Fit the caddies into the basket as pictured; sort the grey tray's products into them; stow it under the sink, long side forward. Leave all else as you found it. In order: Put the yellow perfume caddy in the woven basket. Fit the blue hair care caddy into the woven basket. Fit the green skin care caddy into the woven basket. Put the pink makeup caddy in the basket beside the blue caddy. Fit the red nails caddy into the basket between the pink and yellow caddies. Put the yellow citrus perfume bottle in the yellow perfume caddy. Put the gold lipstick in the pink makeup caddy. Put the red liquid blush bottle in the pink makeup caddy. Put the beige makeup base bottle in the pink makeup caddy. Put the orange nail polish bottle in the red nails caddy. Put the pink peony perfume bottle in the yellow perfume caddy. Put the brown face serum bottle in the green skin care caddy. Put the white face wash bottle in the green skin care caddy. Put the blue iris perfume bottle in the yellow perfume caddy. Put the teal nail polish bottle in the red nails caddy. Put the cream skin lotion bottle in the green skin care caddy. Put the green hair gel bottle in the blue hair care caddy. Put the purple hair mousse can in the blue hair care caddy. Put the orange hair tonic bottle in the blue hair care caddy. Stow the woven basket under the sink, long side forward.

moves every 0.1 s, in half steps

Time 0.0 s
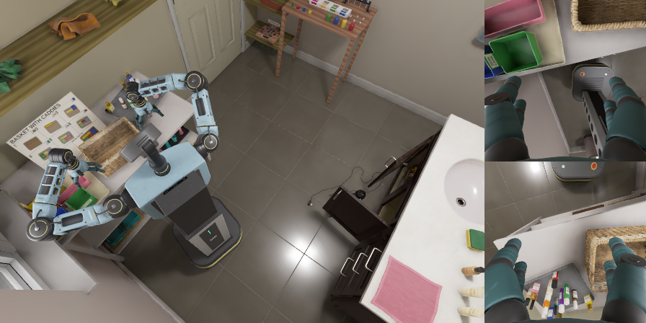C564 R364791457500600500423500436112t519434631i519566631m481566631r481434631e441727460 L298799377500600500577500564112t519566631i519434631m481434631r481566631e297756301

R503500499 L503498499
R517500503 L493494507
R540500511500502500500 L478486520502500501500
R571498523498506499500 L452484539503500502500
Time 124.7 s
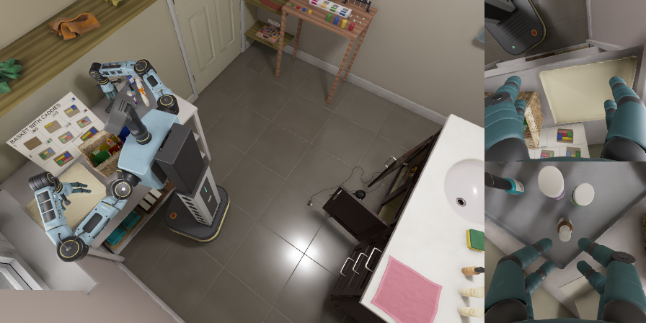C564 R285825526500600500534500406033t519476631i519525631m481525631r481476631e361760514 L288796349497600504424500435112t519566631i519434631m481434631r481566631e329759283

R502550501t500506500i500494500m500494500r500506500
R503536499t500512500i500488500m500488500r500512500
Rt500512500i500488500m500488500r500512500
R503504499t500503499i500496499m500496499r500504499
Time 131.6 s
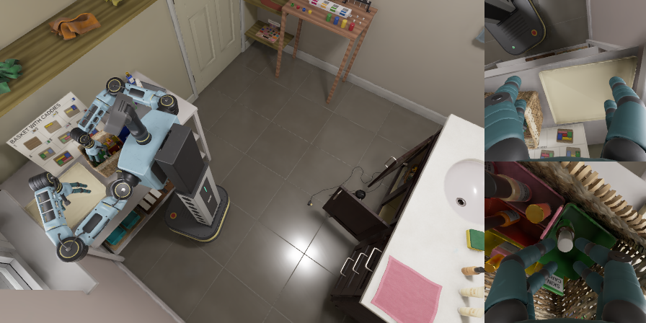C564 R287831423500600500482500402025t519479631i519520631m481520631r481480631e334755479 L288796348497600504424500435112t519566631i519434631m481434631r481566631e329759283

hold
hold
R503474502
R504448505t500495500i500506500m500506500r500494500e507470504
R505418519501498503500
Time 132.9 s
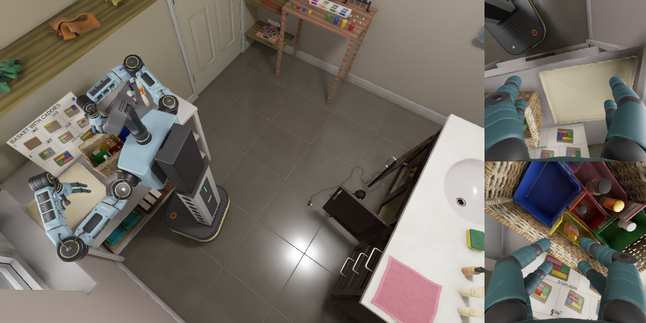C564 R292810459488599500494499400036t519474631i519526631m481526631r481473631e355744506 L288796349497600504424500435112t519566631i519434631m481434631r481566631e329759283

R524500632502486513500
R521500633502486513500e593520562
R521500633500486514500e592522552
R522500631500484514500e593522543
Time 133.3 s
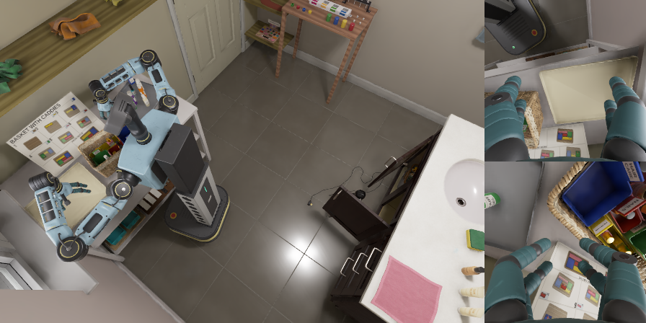C564 R295810482480598498503499400036t519474631i519526631m481526631r481473631e372748518 L288796349497600504424500435112t519566631i519434631m481434631r481566631e329759283

R522502631500484514500
R522500631500484514500
R522500631500486514500
R522500631500486514500
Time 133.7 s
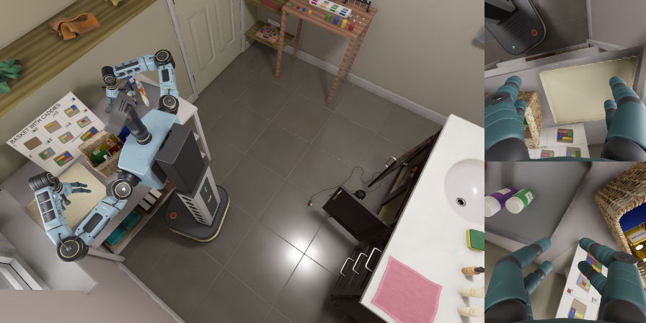C564 R299810506471596495513499401036t519474631i519526631m481526631r481473631e388753523 L288796349497600504424500435112t519566631i519434631m481434631r481566631e329759283

R522500631500486514500
R522500631499486513500
R522500631499486513500
R521500630499486513500
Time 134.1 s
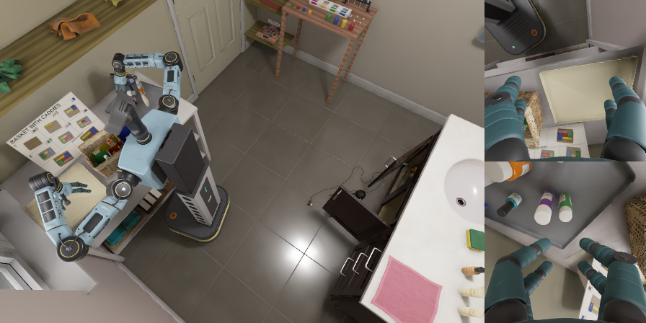C564 R302810529464593491522499402036t519474631i519526631m481526631r481473631e398758525 L288796349497600504424500435112t519566631i519434631m481434631r481566631e329759283

R521500630499488513500
R522500629500488512500e493502500
R520500628498490511500e478494498
R519514622499490509500
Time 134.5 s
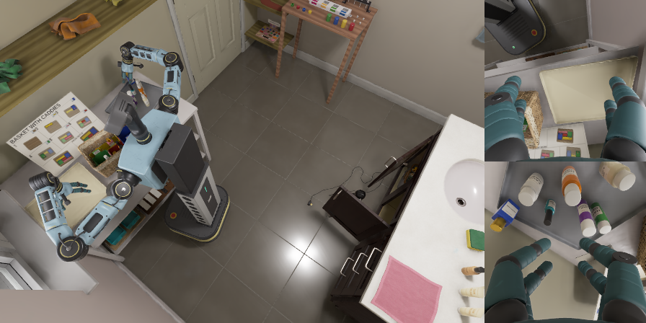C564 R306810552459590486529499404036t519474631i519526631m481526631r481473631e398759525 L288796349497600504424500435112t519566631i519434631m481434631r481566631e329759283

R516530611499492509500
R512548580500494507500
R508554545501496506500
R504540517
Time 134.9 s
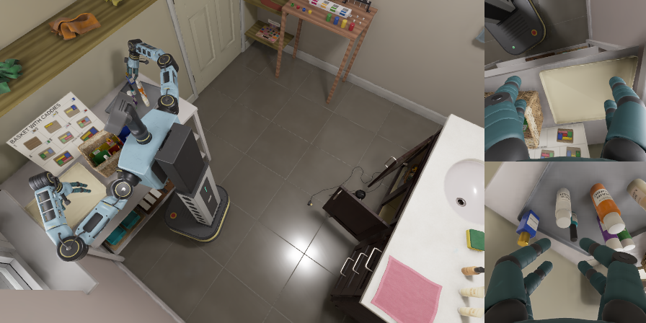C564 R308819566455588483533499406036t519474631i519526631m481526631r481473631e390761524 L288796349497600504424500435112t519566631i519434631m481434631r481566631e329759283

R501518503
hold
hold
hold
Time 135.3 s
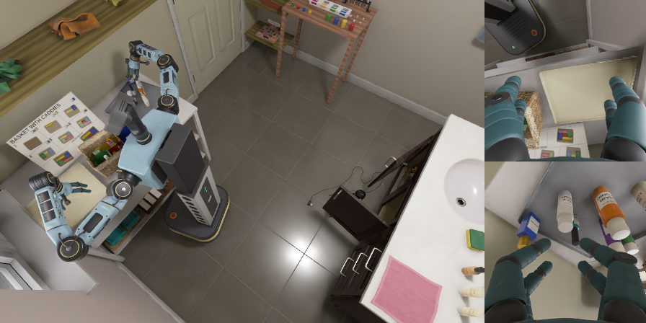C564 R308820566455588484533500406036t519474631i519526631m481526631r481473631e389762524 L288796349497600504424500435112t519566631i519434631m481434631r481566631e329759283

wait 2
R500498496
hold
R500498496
hold
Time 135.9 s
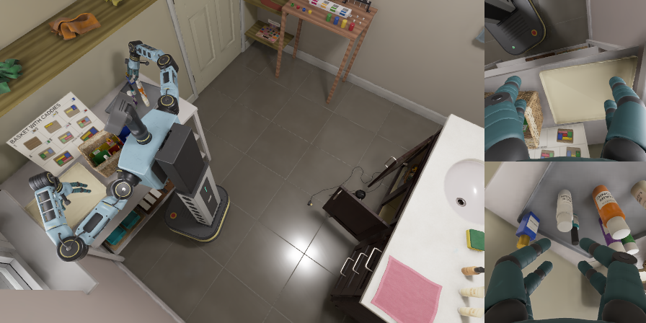C564 R307820566455588484533500406036t519474631i519526631m481526631r481473631e389762524 L288796349497600504424500435112t519566631i519434631m481434631r481566631e329759283

hold
hold
R501518498
R501538498499498502500
R501550498
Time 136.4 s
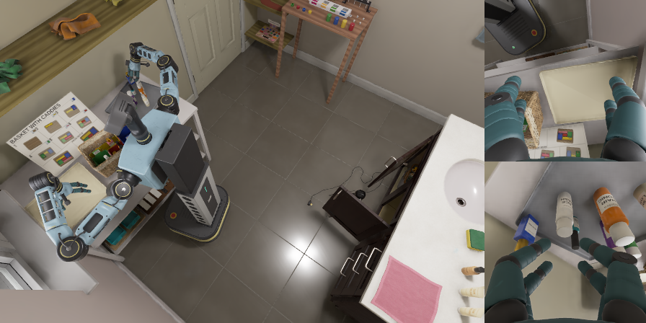C564 R307824566455588483534500406036t519474631i519526631m481526631r481473631e389763524 L288796349497600504424500435112t519566631i519434631m481434631r481566631e329759283

R501548498t500506500i500494500m500494500r500506500
R503534499t500512500i500488500m500488500r500512500
Rt500512500i500488500r500512500
Rt500502499i500496499m500496499r500504499
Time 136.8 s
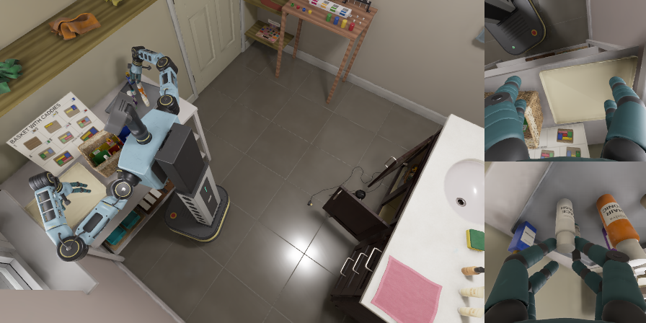C564 R307830566455588483534500406019t519483631i519519632m481516631r481484631e387765524 L288796349497600504424500435112t519566631i519434631m481434631r481566631e329759283

Rt500505498i500491497m500492497r500508497
R501500498t500510496i500483493m500486494r500514494
Rt500512495i500481492m500484493r500516493
Rt500513495i500480492m500487494r500513494
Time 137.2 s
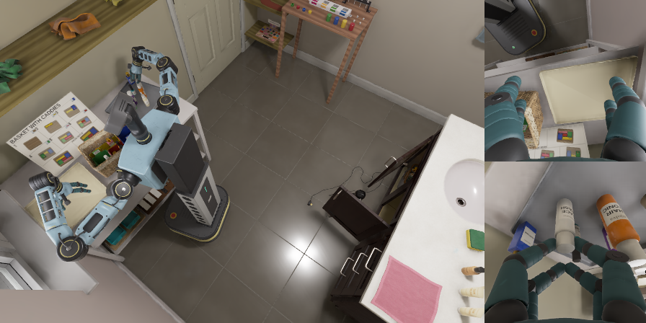C564 R307830566455588483534500406017t519484630i519517631m481506627r481494627e387765524 L288796349497600504424500435112t519566631i519434631m481434631r481566631e329759283

R501496498m500492497r500508497
R501486498
R501470498
R503442499
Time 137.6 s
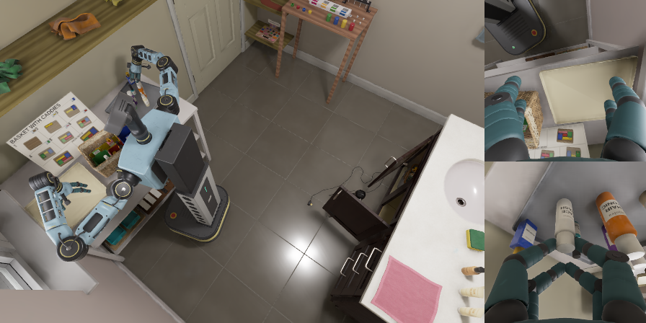C564 R307827566455588483534500406017t519484630i519517631m481506627r481494627e388765524 L288796349497600504424500435112t519566631i519434631m481434631r481566631e329759283

R502416497
R500392493500492500500
R500380486500484500500
R496376469500474500500
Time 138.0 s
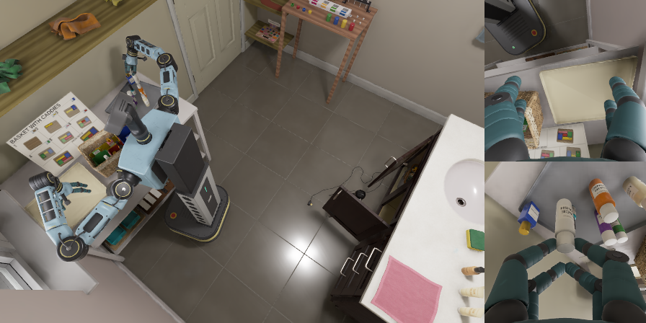C564 R307808565456588481539500408017t519484630i519517631m481506627r481494627e389760524 L288796349497600504424500435112t519566631i519434631m481434631r481566631e329759283

R494382449500466500500
R490396425500460500500
R488416406500456500500
R485440387500452500500e497476498
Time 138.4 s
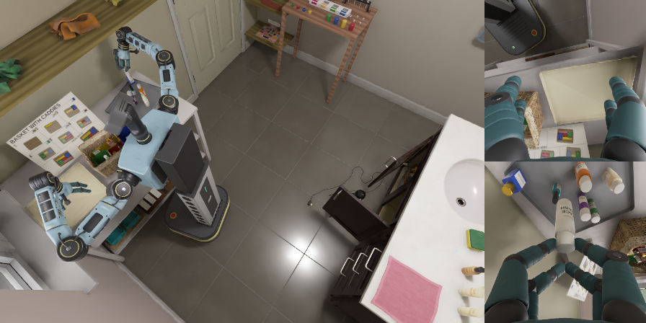C564 R305791551461588472560500420017t519484630i519517631m481506627r481494627e388754524 L288796349497600504424500435112t519566631i519434631m481434631r481566631e329759283

R484462377498448499500
R483480372498444499500
R482492369498442499500
R481498368497440501500
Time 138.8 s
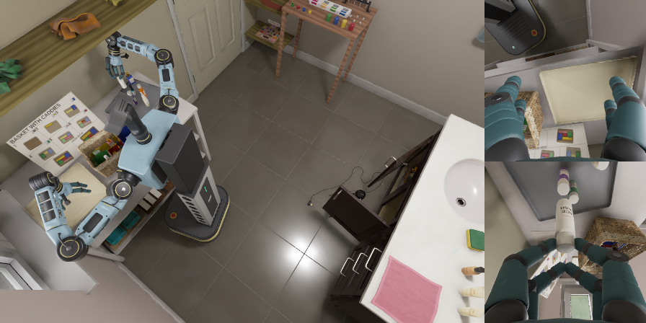C564 R302787529473588461583500444017t519484630i519517631m481506627r481494627e387752523 L288796349497600504424500435112t519566631i519434631m481434631r481566631e329759283

R482500366497438501500
R482500366497436501500
R482500366498436499500e445486482
R482500366498434499500e437484477
